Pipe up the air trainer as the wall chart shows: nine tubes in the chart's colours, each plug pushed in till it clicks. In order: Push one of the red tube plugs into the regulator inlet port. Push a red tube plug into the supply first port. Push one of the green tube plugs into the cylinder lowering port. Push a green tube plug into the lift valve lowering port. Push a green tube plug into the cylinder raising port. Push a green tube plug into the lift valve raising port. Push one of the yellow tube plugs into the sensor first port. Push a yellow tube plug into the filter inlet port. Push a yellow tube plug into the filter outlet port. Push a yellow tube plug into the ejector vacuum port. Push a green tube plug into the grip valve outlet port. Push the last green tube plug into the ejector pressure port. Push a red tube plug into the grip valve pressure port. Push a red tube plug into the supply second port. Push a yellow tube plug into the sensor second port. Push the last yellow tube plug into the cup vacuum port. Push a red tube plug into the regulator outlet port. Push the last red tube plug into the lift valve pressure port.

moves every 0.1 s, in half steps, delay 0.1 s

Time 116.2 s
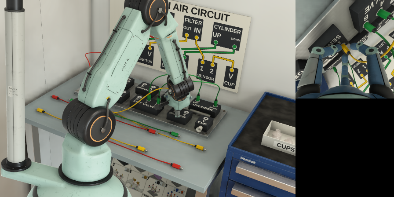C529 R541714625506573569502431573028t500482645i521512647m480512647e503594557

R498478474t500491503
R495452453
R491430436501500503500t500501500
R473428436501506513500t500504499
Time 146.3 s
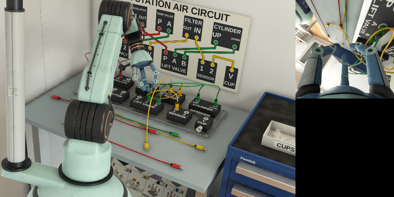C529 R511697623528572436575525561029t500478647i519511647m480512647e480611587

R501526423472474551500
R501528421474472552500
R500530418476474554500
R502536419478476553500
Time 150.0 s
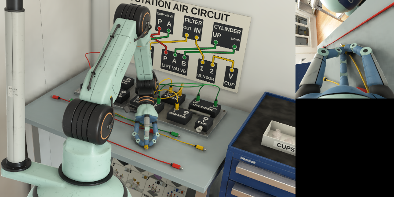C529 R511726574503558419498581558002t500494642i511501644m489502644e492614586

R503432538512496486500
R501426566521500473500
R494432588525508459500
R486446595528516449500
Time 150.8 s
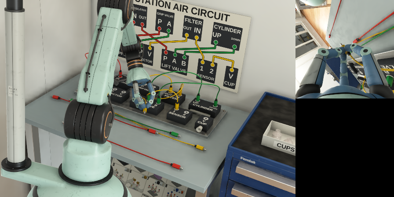C529 R507703605528573438547546575002t500495642i511501644m489502644e479601579

R471480575532534454500
R469480571533534455500
R470484569535534456500
R469486566535534459500
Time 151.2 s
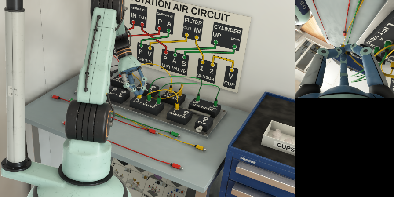C529 R500699621539576448575506566002t500495642i511501644m489502644e473603581

R468488568538536458500
R469492566539536461500
R471494565540536462500
R470498562542536463500
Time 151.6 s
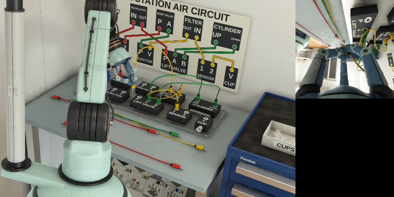C529 R494696636549576458586466539002t500495642i511501644m489502644e467608586

R469502563542536463500
R470508562542534466500
R471514560543534469500
R473524554542532473500
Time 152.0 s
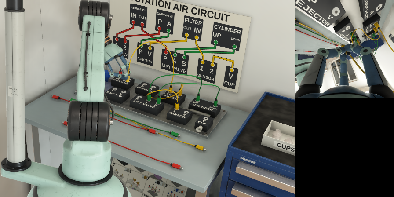C529 R487697650559574467578437499002t500495642i511501644m489502644e461615591

R480540544537526477500
R487546530526518484500
R494542515
R499530502
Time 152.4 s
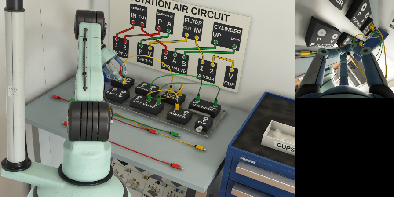C529 R483705659564572473566430471002t500495642i511501644m489502644e456625597

R501516498
R501508498
R500504500
hold
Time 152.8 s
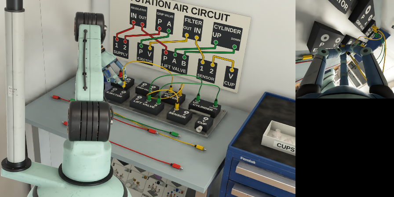C529 R483708659564572473566430471002t500495642i511501644m489502644e456627598

hold
hold
hold
hold
R501506498502502501500
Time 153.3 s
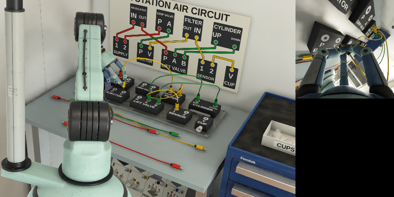C529 R483708659564572473566431471002t500495642i511501644m489502644e456627598

R502512497504504501500
R504514498504502501500
R503512499
R500512500
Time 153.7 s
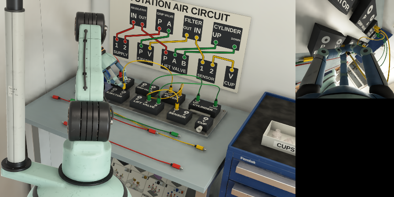C529 R484711659563573474566431469002t500495642i511501644m489502644e456627598

R498512499
hold
R500506500i474489481m526489481
hold
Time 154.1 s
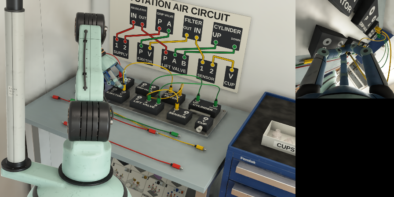C529 R484712659564573474566432468002t500495641i511502644m489502644e456628598

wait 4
R500502500
R498502499
hold
R501500503
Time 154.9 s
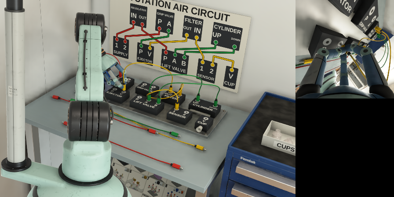C529 R484712659564573474566432469002t500495641i511502644m489502644e456628598

hold
R502504501
R501504498
R500506500i474489480
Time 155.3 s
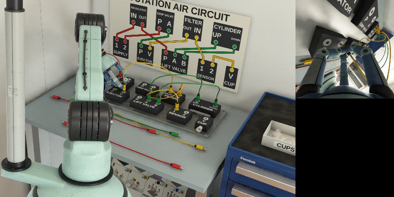C529 R484713659563573474566432469001t500495641i511502644m489502644e456628599

hold
R500504500
R500504500
R500506500501500503500
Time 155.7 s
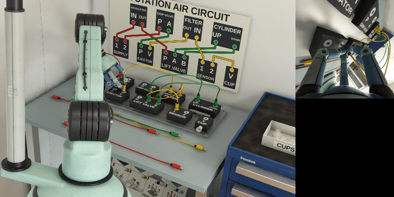C529 R484713659563573474566432469001t500496641i511502644m489502644e456629599

R500508500
hold
R500506500
R500508500
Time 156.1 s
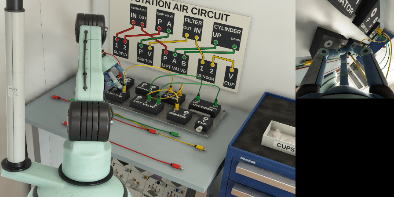C529 R484714659563574474567432468001t500496641i511502644m489502644e456629599

R500510500
R500510500502500501500
hold
R500510500
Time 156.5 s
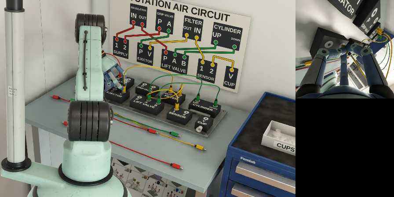C529 R484714659563574475566432468001t500496641i511503644m489503644e456629599

hold
R500512500
hold
R500512500
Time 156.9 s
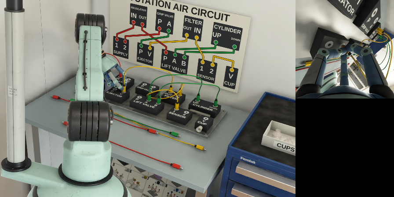C529 R484714659563574475566433468001t500497641i511503644m489503644e456629599

R500512500500500500500
hold
R500508500498500499500
R500508500
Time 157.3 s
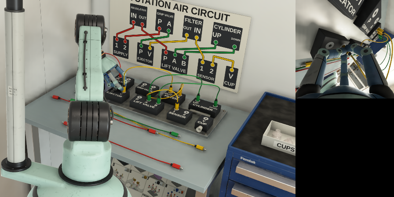C529 R484715659563573475566432468001t500497640i511503644m490503644e456630599

R500510500
hold
R503510499500498500500
R503510499
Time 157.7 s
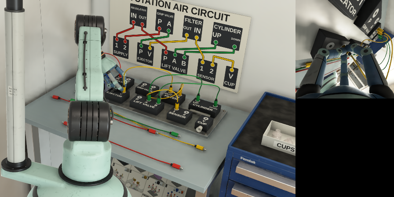C529 R484715659564573475565431468001t500497640i511503644m490503644e456630599

R500512500501500498500
hold
R503512499
R503512499
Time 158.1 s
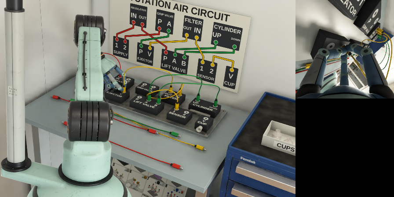C529 R483716659565572475565431468001t500497640i511503644m490504644e456630599

R502500501500500500500
hold
hold
hold
hold
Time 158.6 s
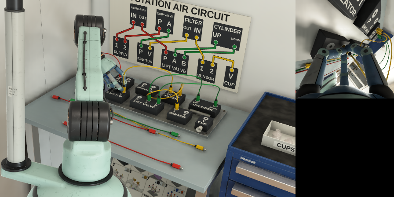C529 R483716659565572475565431468001t500497640i511503644m490503644e455630599

hold
Rt500507495i478491484m521491484
Rt500495502i491499495m508498495
R499500502t500484505i505506501m495506501
Rt500482506i509509503m491508503
R500500500i510510503m490510503
Rt500490504i508508503m491508503
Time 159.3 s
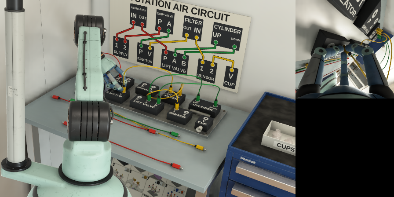C529 R483715659565572475564431468016t500486644i515508645m485508645e456630599

Rt500490504i503502501m497503501
Rt500489504m500499500
R500502500t500488504i499499499
R500498500t500486504
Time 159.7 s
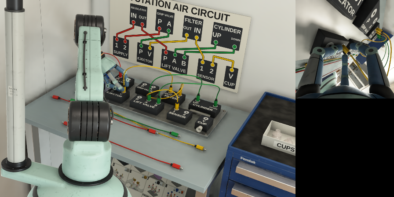C529 R484715659565572475564431468026t500485644i520512647m479512647e456630599

Rt500486505i499499500
Rt500487504m501500500
R497504501t500487504
Rt500487504
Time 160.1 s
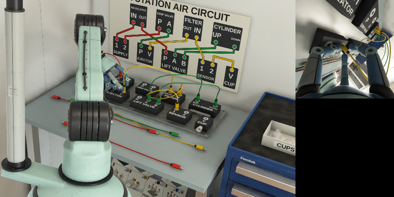C529 R484714659565572475564431468027t500480646i519511647m480511647e456629599

Rt500486504
R491496503
R480484508t500485504
R459460518
R440436524t500493502
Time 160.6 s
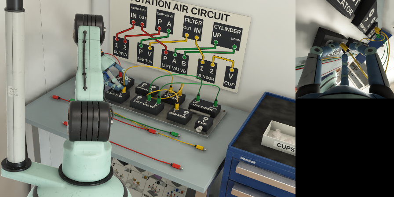C529 R481711660565572475565431468034t500470649i519511647m481511647e453629599

R432434519496494517500t500506499
R436450505490488539500t500511498
R452472492490484554500t500511497
R464490485493482560500
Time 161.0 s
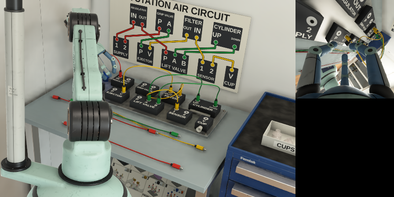C529 R468700663556579476575439473032t500472649i519511647m481511647e451627597

R473502479496482563500
R475506476500484563500
R479510474507486565500
R480514472511490566500
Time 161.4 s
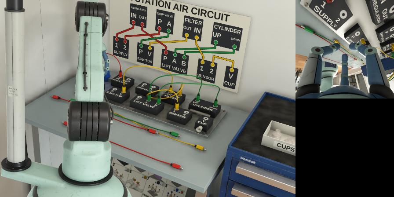C529 R460700659519596478597477487028t500478647i519511647m481511647e459615591

R480516469514496565500
R480518469518500566500
R480520469522508563500
R483522469523516559500
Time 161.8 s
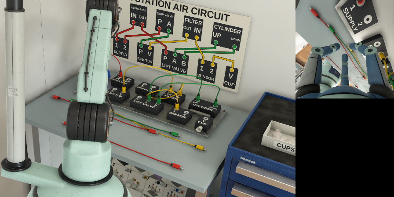C529 R454704653474596487596526493028t500478647i519511647m481511647e470605584

R483524469523524555500
R483526472521530548500
R484528477518532541500
R482534480515534539500
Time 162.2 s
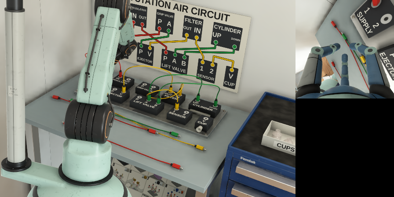C529 R448709647435575512574566486028t500478647i519511647m481511647e479601578

R480540486512532532500
R480546494508528524500
R479546498504518515500
R482538505
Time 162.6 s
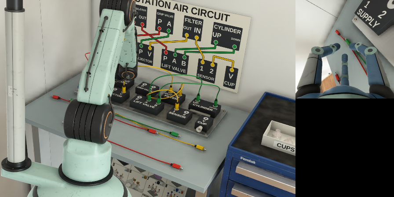C529 R443716645426559531555580478028t500478647i519511647m481511647e481605582

R487524505500502500500
R493512503
hold
hold
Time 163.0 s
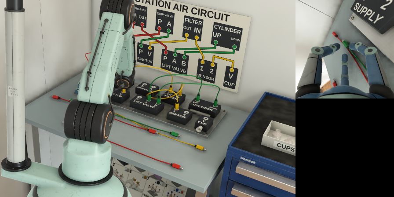C529 R441721646426557534553582477028t500478647i519511647m481511647e480609585

R486500510t500502500i497499500m502499500
R468500522t500503499i495497498m505497498
R454502532499500497500t500511495i486492493m514492493
R448504537498500496500t500504499i495497498m505497498
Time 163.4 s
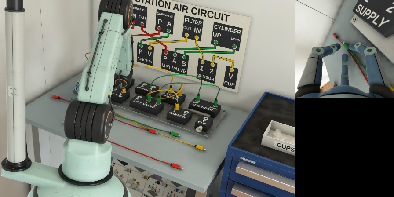C529 R437722648425557534553582477025t500479646i517510647m482510647e478610586

R449508533t500508497i490494495m510494495
R455512527499500497500t500497502i503502502m497502502
R473514515t500496502i506504503m494503503
R488516507
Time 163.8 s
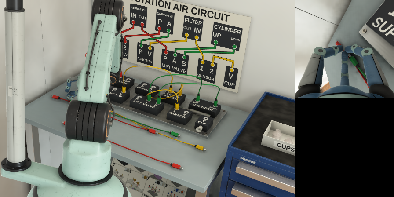C529 R426724656427560533555580476007t500486644i509505643m491505643e471613590

R498516503m495503503
R500516500t500493500i508504501m492505501
R499508497t500484501i515508501m483511501
R495504497i518512501m480513501
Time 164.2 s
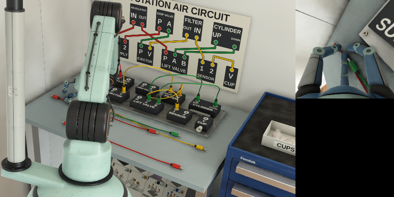C529 R425726656427560533555580476019t500481646i515508645m485507645e471615591

R495502497i518513501m479515501
R496504495t500496500i515513502m482515502
R496506495i513513502m485514502
R496506495i511513502m487514502
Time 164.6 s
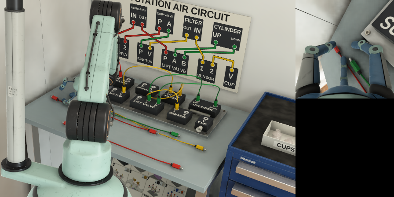C529 R424725656427560533555580477050t500466647i529513645m470513644e470614591

R496506495m489514503
R496508495i508512502
R496508495i507512502m492513503
R495508494i505512503m493514503
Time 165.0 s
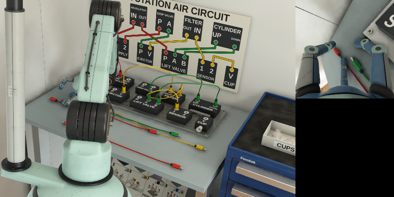C529 R423725655427560533555580477056t500465647i533516645m466515645e470613590

R495508494m495514503
R495506494i502511502
R495502494i500511502m495513502
R495498497t500507500i496504501m501504502
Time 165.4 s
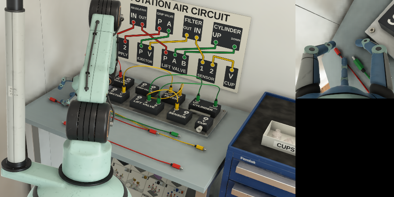C529 R423724654427559534555580477059t500465647i536518647m468518647e470612589

R497492498t500513500i488496500m510495501
R503488495t500513500i487493499m511492500
R531490487i488491499m512490499
R559500477t500506500i488491499
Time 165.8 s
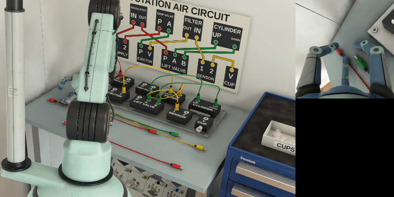C529 R423722653427560533555580476043t500476647i528518648m474517648e470610588

R572506472i494496499m507495499
R566510475i495497499
R541508482t500503499i497498499m504497499
R516504494t500500499i497498500m501499500
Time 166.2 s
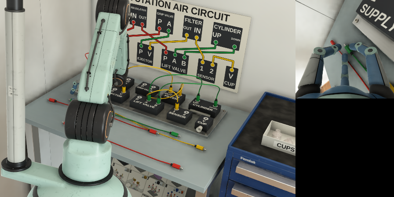C529 R438723648427560534555580476023t500482647i519511646m483510647e478610586

hold
Rt500499500
hold
hold
R491504503
